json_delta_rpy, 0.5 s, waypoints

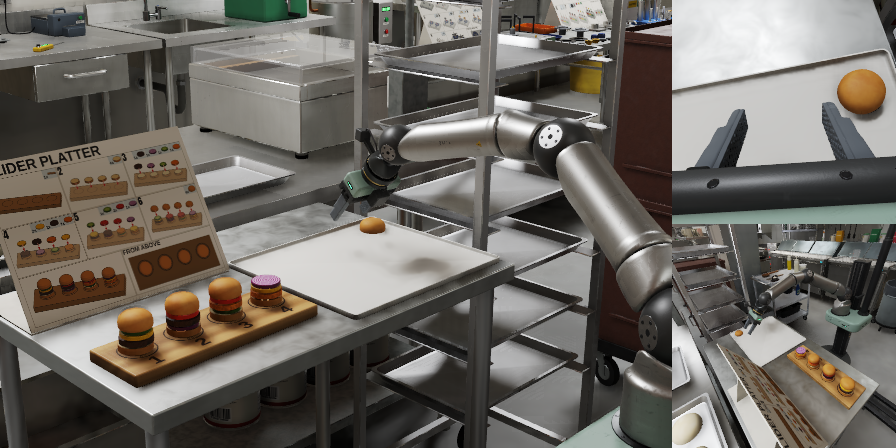R 849 -152 79, 65 -8 -75, -12 -99 1, 66. Camera -555 1243 725, 68 -66 -32, -69 -72 0

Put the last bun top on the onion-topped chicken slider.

{"arm": {"position": {"x": 31.5, "y": -98.0, "z": -27.5}, "rotation": {"roll": -0.2, "pitch": -3.0, "yaw": -1.3}}}
